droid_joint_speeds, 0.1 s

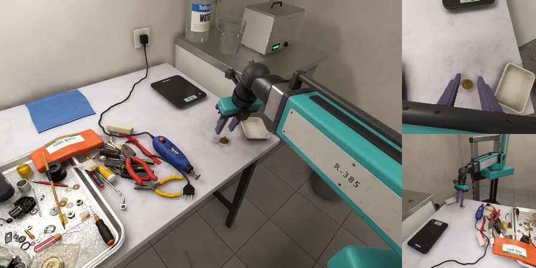R joints 64 87 29 0 -68 0, 330 -570 49, 14 -29 -95, -90 -44 0, 42. Torso joints 559. Camera 427 55 588, -2 -73 -68, -99 -6 9

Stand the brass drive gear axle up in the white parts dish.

[-0.01, -0.11, -0.043, 0.00, 0.11, 0.01, 0.67, 0.000]
